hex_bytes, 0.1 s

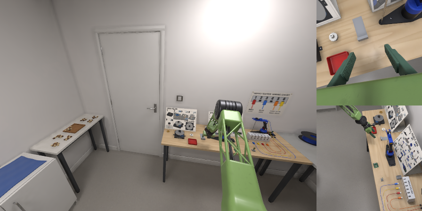R 552 862 1013, 20 83 52, 96 -6 -27, 81. Base. Camera 970, 0 42 91, 100 0 0

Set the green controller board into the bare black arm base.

74B7F185788883E77E384800800800
